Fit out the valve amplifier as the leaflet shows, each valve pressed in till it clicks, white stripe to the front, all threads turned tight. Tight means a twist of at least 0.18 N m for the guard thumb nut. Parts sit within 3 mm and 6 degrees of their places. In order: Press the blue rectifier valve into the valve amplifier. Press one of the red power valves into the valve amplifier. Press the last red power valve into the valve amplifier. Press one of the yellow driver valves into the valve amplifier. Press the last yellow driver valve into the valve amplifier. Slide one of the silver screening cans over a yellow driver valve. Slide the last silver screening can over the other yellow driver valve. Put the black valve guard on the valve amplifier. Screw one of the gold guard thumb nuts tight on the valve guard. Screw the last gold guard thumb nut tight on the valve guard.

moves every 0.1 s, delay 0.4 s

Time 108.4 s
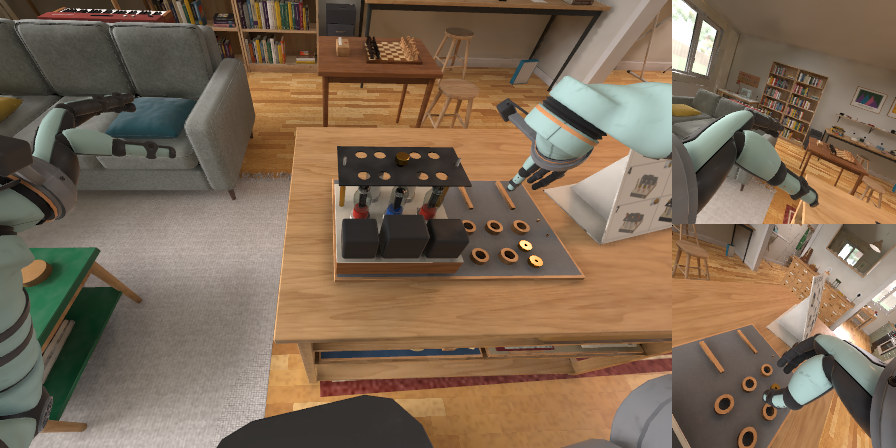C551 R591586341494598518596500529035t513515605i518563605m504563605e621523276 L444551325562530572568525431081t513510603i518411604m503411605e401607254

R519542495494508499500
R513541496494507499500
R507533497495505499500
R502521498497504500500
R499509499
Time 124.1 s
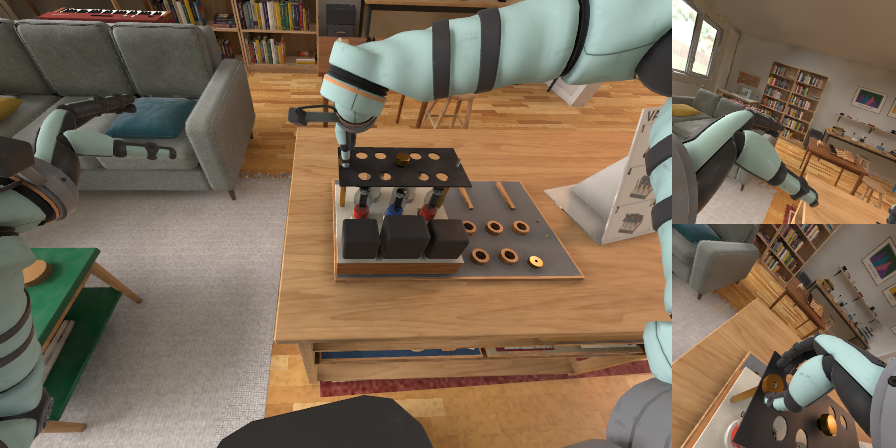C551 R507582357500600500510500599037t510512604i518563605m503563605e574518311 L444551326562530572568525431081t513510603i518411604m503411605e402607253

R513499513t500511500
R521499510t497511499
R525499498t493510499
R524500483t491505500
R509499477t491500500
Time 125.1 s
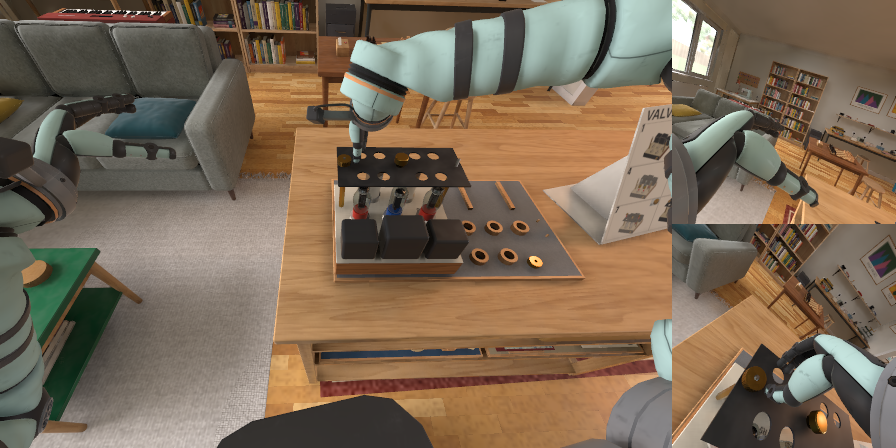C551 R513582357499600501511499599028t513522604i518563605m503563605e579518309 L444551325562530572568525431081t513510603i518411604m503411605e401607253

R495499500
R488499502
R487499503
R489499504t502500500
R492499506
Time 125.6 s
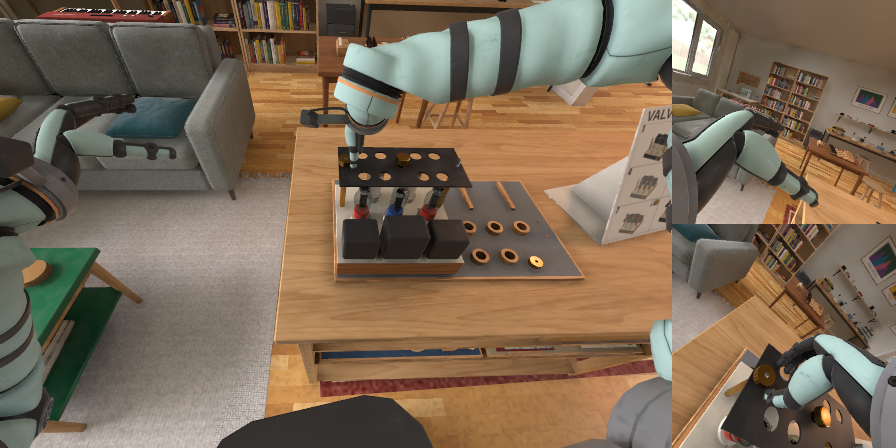C551 R511582356500600500511500599034t512516604i518563605m503563605e578517309 L444551325562530572568525431081t513510603i518411604m503411605e402607253

R495499509t505504500
R499499512t504507500
R504499513t503509500
R513499513t500510500
R521499510t497510499
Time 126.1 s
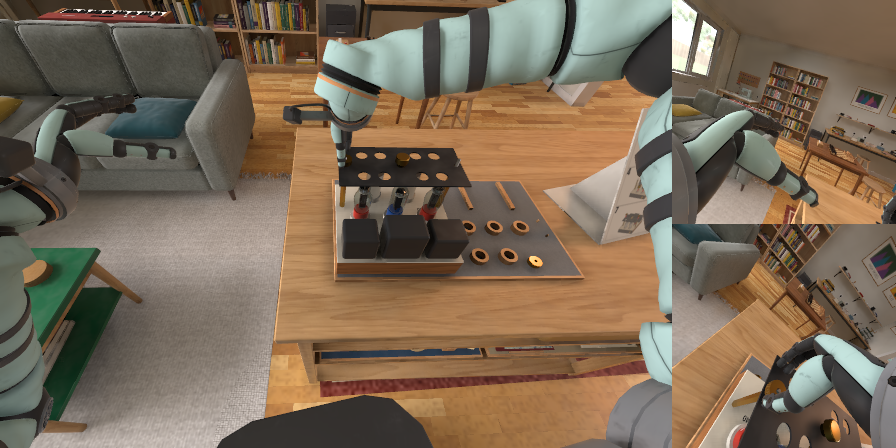C551 R506582359500600500510500599040t511510604i518563605m503563605e572518312 L444551326562530572568525431081t513510603i518411604m503411605e402607254

R525499497
R522499482t492503500
R507498477t494500500
R492498480t498496500
R485499490t500495500
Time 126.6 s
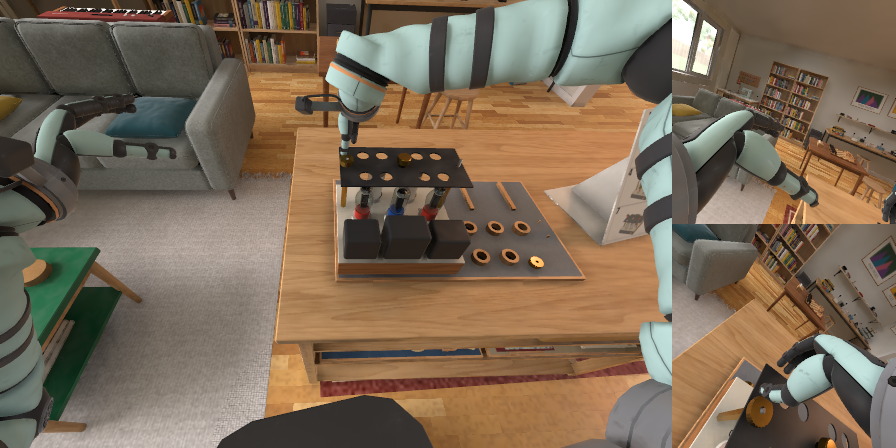C551 R511582364500600500511500599030t518520604i518563605m503563605e575519311 L444551325562530572568524431081t513510603i518411604m503411605e402607253

R485499499
R487499503
R490499504t502500500
R493499506t504502500
R495499509
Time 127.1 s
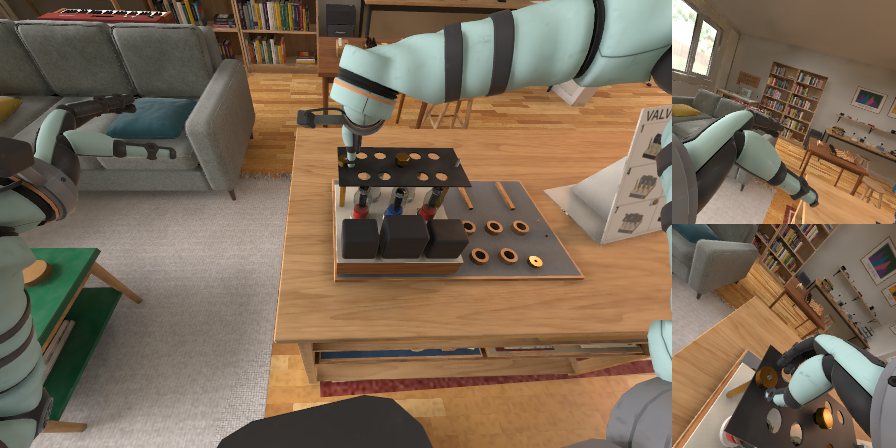C551 R510582356500600500511500599033t511517604i518563605m503563605e577518310 L444551326562530572568525431081t513510603i518411604m503411605e402607254

R499499512t504506500
R504499514t503508500
R512499514t500510500
R521499510t497511499
R525499497
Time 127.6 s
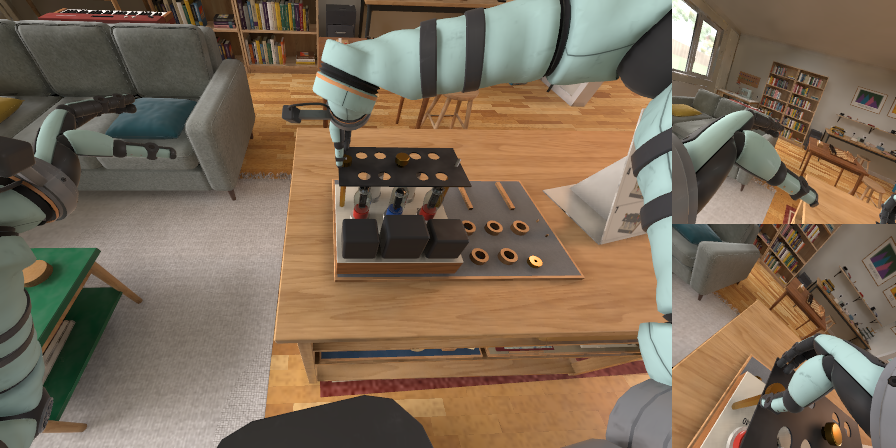C551 R505582360500600500510500599041t513509604i518563605m503563605e572518312 L444551326562530572568525431081t513510603i518411604m503411605e402607254

R523499482t491504500
R508498477t494500500
R492498480t497496500
R485499490t500495500
R485499499
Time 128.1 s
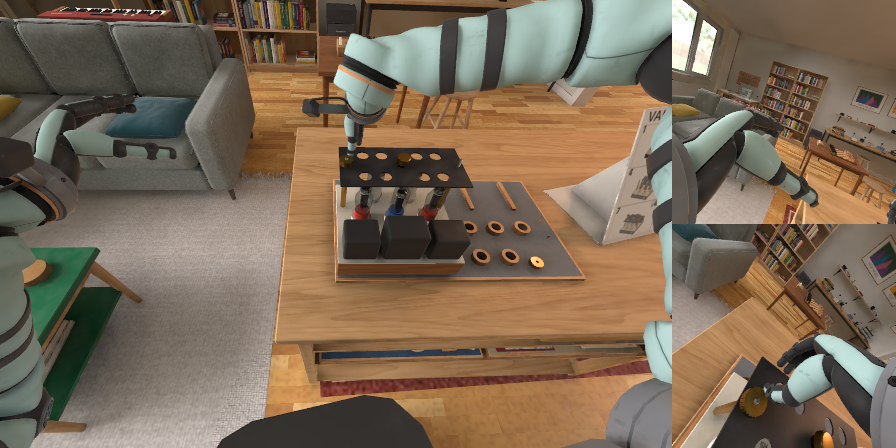C551 R513582362500600500511500599029t516521604i518563605m503563605e577519310 L444551325562530572568524431081t513510603i518411604m503411605e402607253

R487499503t501497500
R490498504
R492498507t504502500
R493499509
R493499510t506507500
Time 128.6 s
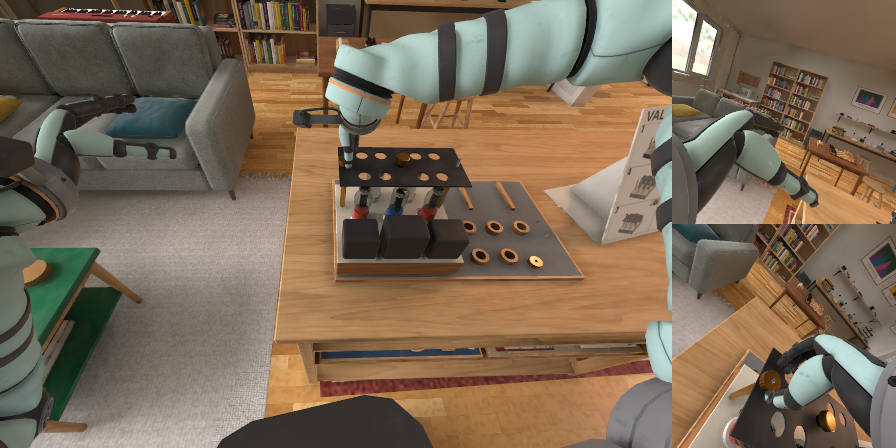C551 R509582356500600500511500599035t510515604i518563605m503563605e576518310 L444551326562530572568524431081t513510603i518411604m503411605e402607253

R493499509t505510500
R493499501t503510500
R494498490t500504500
R504498481t498499500
R515498479
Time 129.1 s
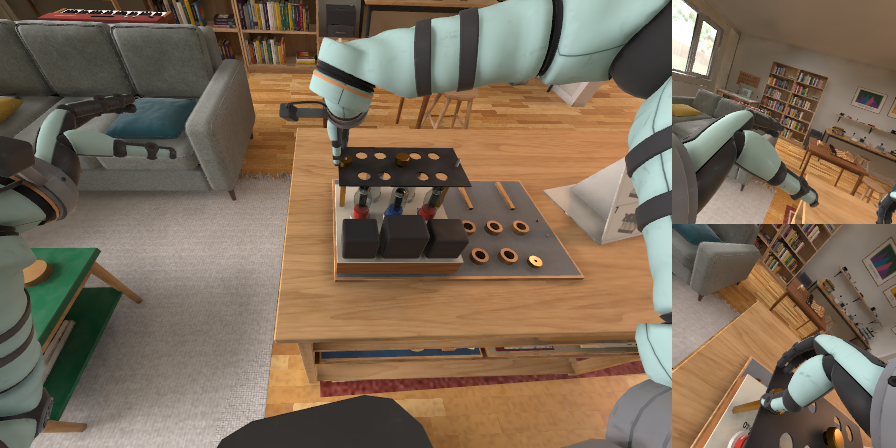C551 R504582361500600500510500599038t514512604i518563605m503563605e571519312 L444551326562530572568525431081t513510603i518411604m503411605e402607254

R523498488
R523499499
R510499505
R495499507
R489499505
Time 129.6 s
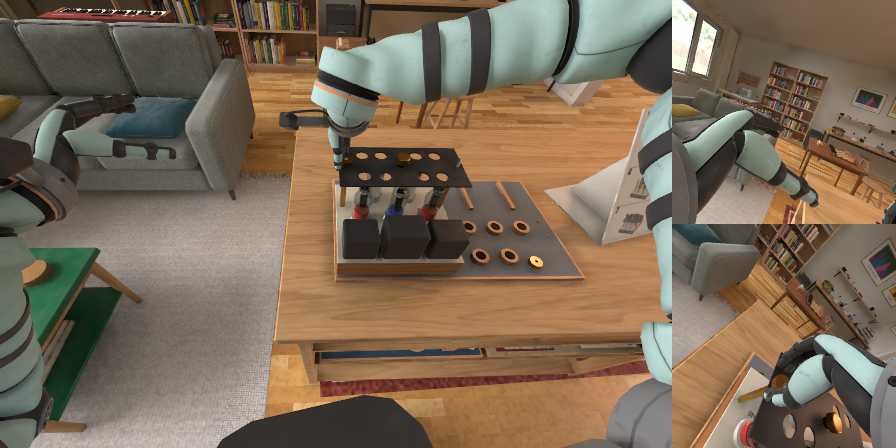C551 R506582354500600501510499599033t513516604i518563605m503563605e572517311 L444551325562530572568525431081t513510603i518411604m503411605e402607254

R488498504
R491498506
R494499509t504505500
R495499510t503507500
R494499509t503510500
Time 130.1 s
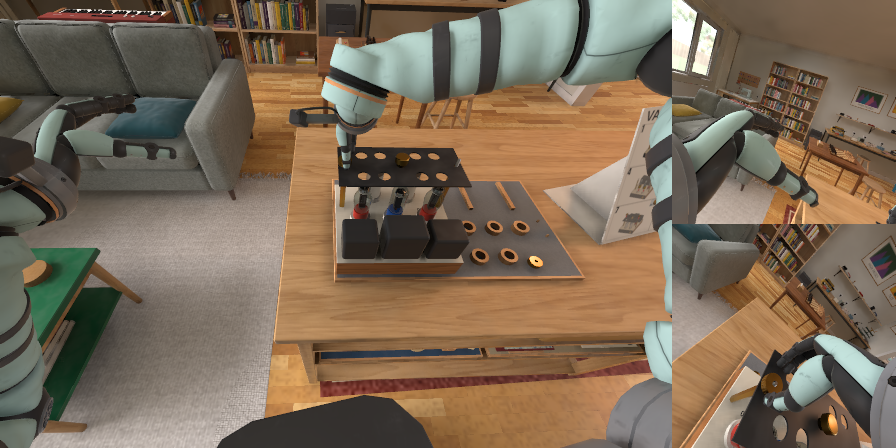C551 R507582357500600500510500599038t509512604i518563605m503563605e574518311 L444551326562530572568525431081t513510603i518411604m503411605e402607253

R493499500t501509499
R493498489t499503499
R503498481t498499500
R515498479
R522498488t499497500
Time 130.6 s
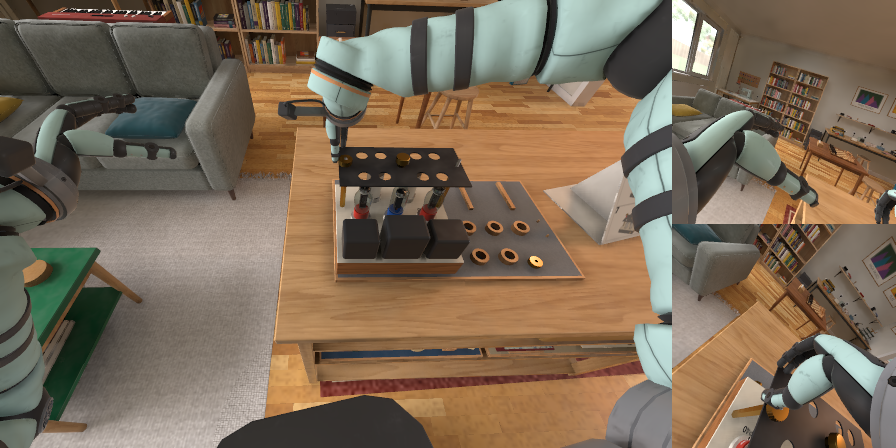C551 R503582361500600500511500599034t514516605i518563605m503563605e570519312 L444551326562530572568524431081t513510603i518411604m503411605e402607253

R523499499
R511499505t500499500
R496499506
R488498505
R488498504
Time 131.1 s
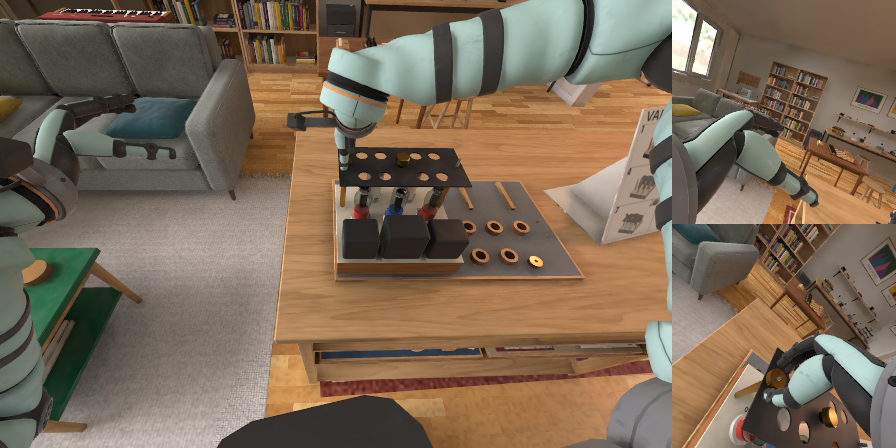C551 R509582355500600501510499599034t513516604i518563605m503563605e575517310 L444551325562530572568525431081t513510603i518411604m503411605e402607254

R491498506
R494499509t503505500
R495499510t502506500
R494499509t502510499
R493499500t500508499
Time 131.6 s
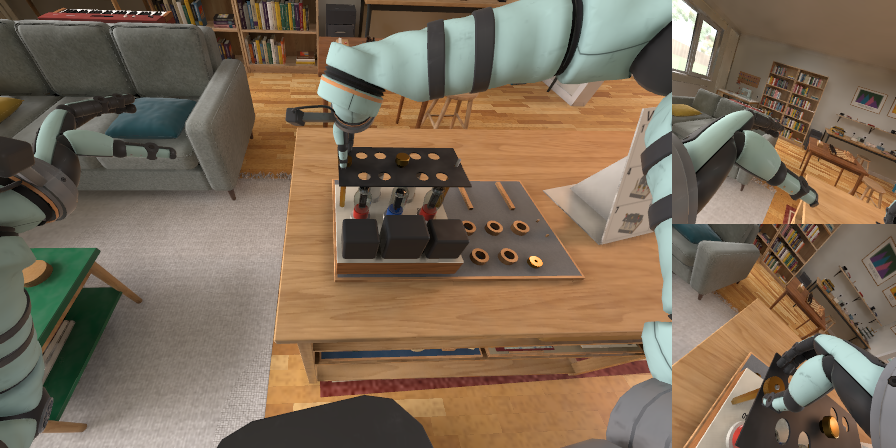C551 R506582358500600500510500599038t511511605i518563605m503563605e573518311 L444551326562530572568525431081t513510603i518411604m503411605e402607254

R493498489t499503499
R503498481t499499500e506500499
R515498479
R523499488t499498500
R524499499
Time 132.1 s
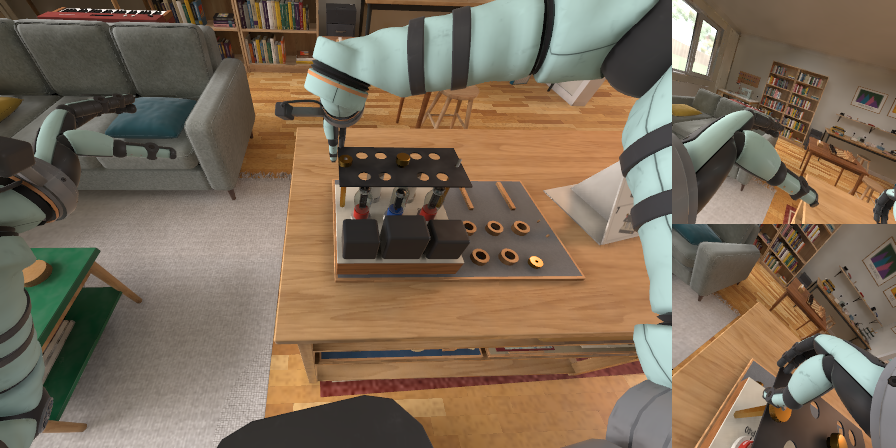C551 R502582360500600500511500599032t514518604i518563605m503563605e569519312 L444551325562530572568524431081t513510603i518411604m503411605e402607253

R515499502t500499500
R505499500
hold
hold
hold
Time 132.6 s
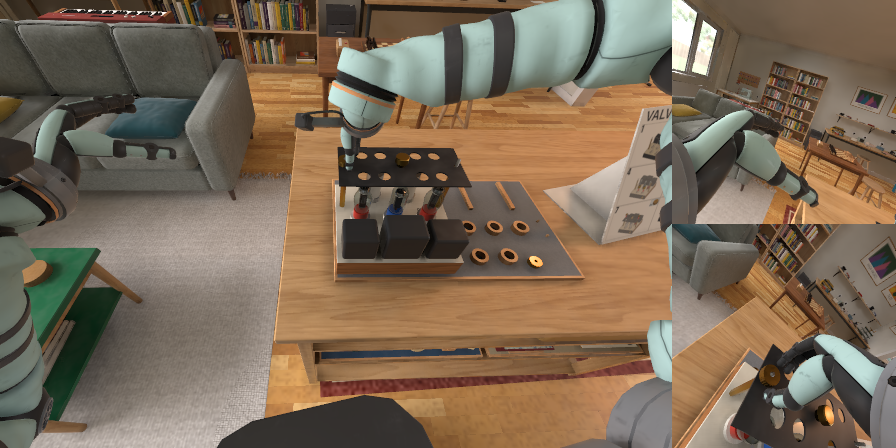C551 R511582355500600501510500599034t513516604i518563605m503563605e577518310 L444551325562530572568525431081t513510603i518411604m503411605e401607253

hold
R497499499t500505500i500495500m500495500
R493499498t500510500i500490500m500489500
R491499497t500511500i500489500
R491499497t500502500i499500500m501500500
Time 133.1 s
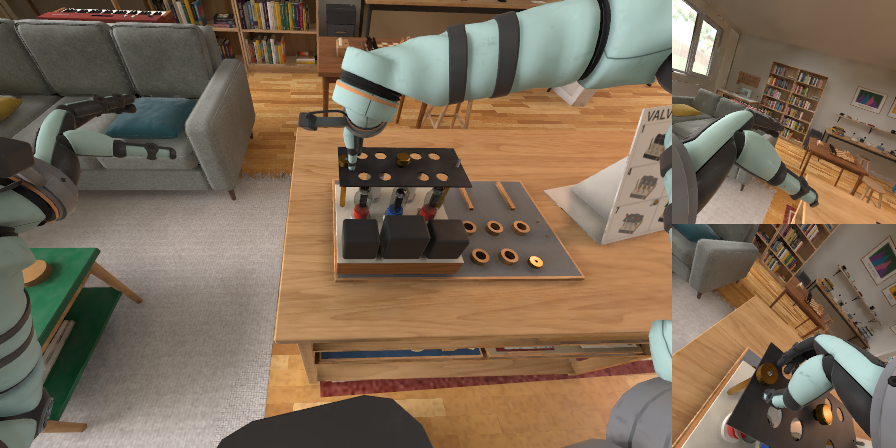C551 R511582355500600500510500599034t513516604i518563605m503563605e578518310 L444551325562530572568525431081t513510603i518411604m503411605e402607253

Rt502506498i499497499m501501499
R498499498t504514496i499492497m501499498
Rt502511497i500492498
R500498499t501507498i500495498m500498499
Rt501508498i500493498m500497499
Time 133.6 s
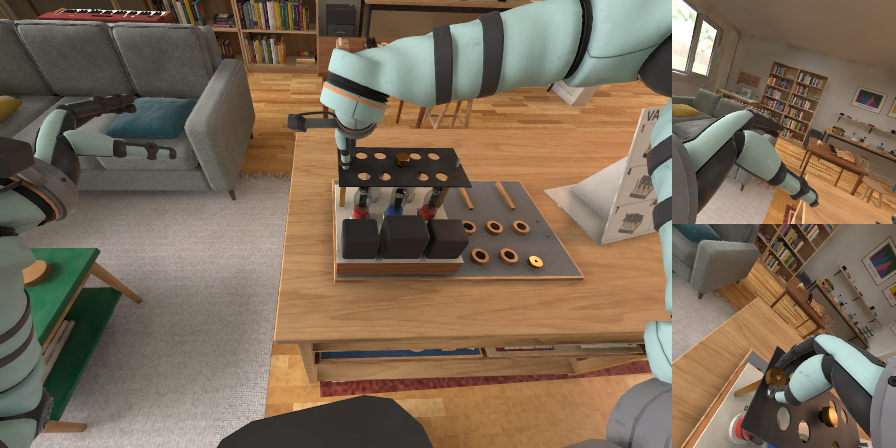C551 R507583354500600500510500599022t511522604i518557605m503556605e575518310 L444551325562530572568525431081t513510603i518411604m503411605e401607253

R500498499500502500500t501509498
R500498499500512500500t501511497i500492498m500495499
R500498499500522500500
R500498499500526500500
R500498499501527500500
R501498499501528500500t504513496i499492498m500494498
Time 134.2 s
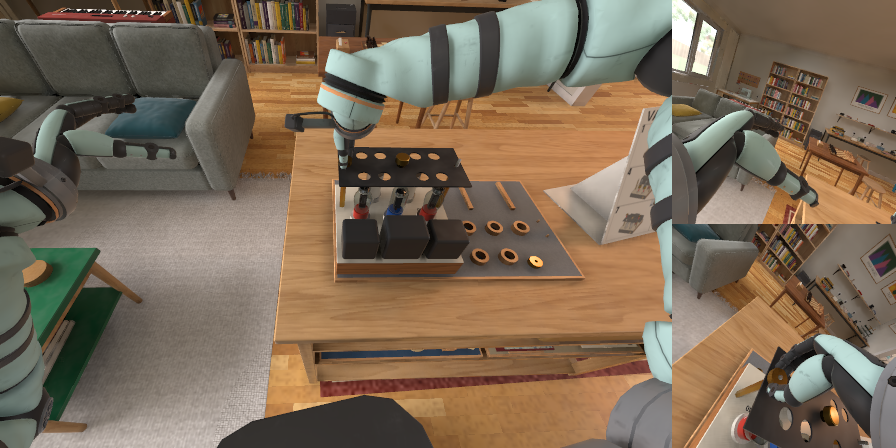C551 R507583354500600500514500599019t513524604i518555605m504556604e574518311 L444551325562530572568525431081t513510603i518411604m503411605e402607253

R502498498500528500500t505515496i499491498m500493498
R501498498500527500500t506517495i498489497m500492497
R501498498500527500500
R502498498500528500500i498489496
R502498498500528500500
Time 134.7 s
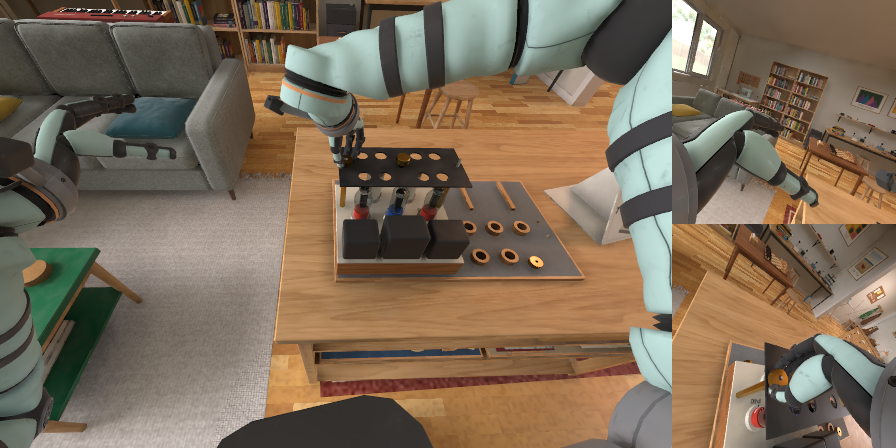C551 R507583354500600500560500580018t510524603i519554605m504556605e562516311 L444551325562530572568524431081t513510603i518411604m503411605e402607253

R502498498500527500500
R501498498500525500500t508517494m500494498
R501499499500516500500
hold
Rt511517494
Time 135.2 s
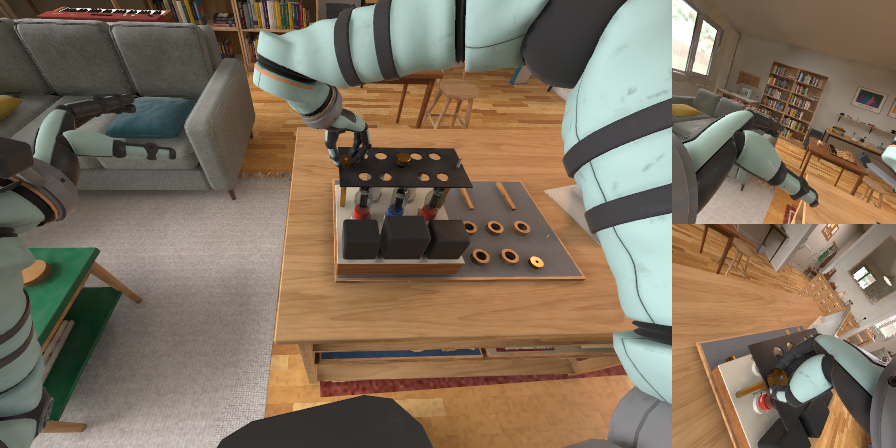C551 R507582354500600500592500539017t509525604i518555605m503554604e550517311 L444551325562530572568524431081t513510603i518411604m503411605e402607253

hold
Rt509513497i499491498m500496499
R501498499t503504499i500497499m500499499
Rt500499500i500501500m500501500
R501498499t500499500i500501500m500501500
R501497499500500500500t500498500i500502500m500502500
R500498499500495500500t501498500i500502500m500503500
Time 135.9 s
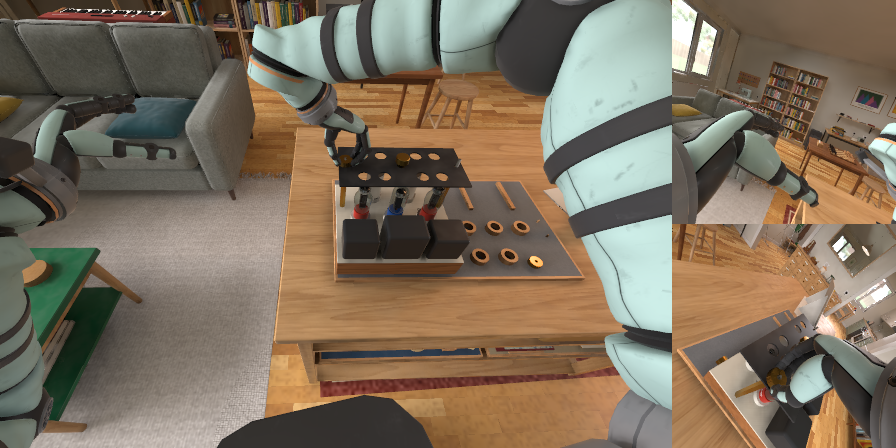C551 R507583354500600500598500521016t508525603i518555605m503554604e545519312 L444551325562530572568525431081t513510603i518411604m503411605e402607253

R500498498500489500500t501497500i500503500m500503500
R501498498500482500500e512500502
R502499499500475500500
R502500500500471500500t502498500m500501500
R501499499500471500500t503498500i499501500m500502500
